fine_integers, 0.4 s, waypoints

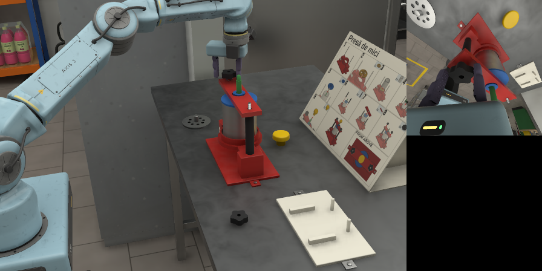R 658 333 206, -1 0 -100, 87 -50 -1, 50. Base. Camera 309 -951 736, 17 87 -47, 97 -22 -5
65770,33350,20604,-27119,-15755,110,5039,0,0,0

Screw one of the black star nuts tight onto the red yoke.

66031,35010,20640,-18706,-25118,121,5039,2,33,-2
